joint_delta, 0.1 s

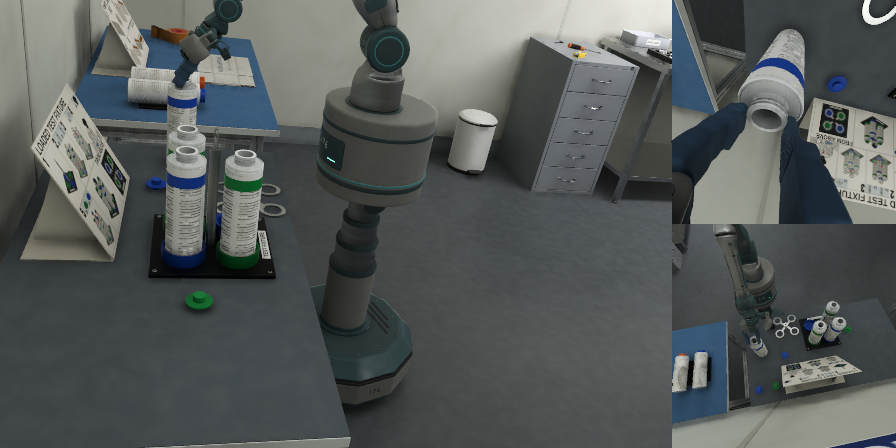R joints 20 25 122 -5 5 6, 562 -191 1021, 45 -17 -88, 35 94 0, 45. Torso joints 254. Base. Camera 1080 1515 1584, -48 -74 -48, -87 47 15

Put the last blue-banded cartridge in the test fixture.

R498489499505513496490 B500500500
